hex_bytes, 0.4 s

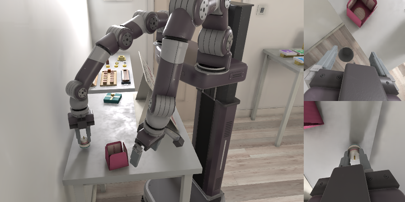R -277 614 810, -1 100 -2, -94 -1 -34, 29. L -21 545 638, -24 95 18, 62 1 78, 94. Base. Camera 663, 0 47 88, 100 -1 0

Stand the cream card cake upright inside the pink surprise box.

9826BD4FA800800800B79800800800800800800000800800800
